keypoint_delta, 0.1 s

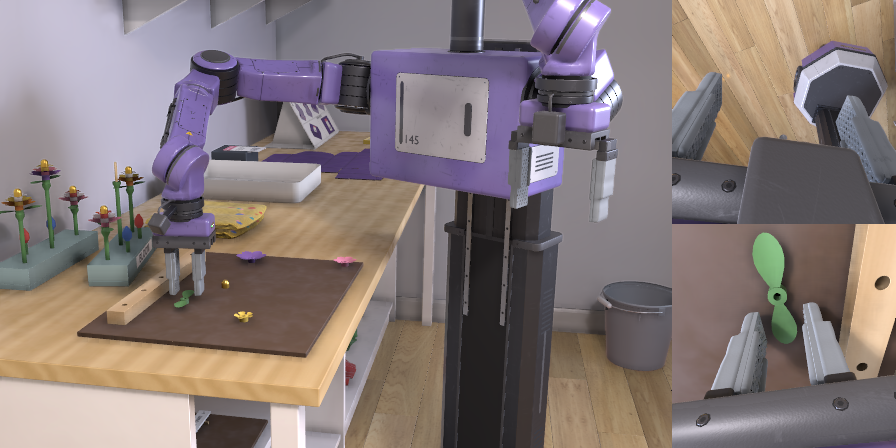R -251 453 1302, 0 100 0, -100 0 7, 31. L 269 230 964, 0 100 0, -74 0 67, 94. Base. Camera 484, 0 26 97, 100 0 0

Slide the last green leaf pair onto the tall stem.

R500508501500500499500500498 L500500500 B500500500
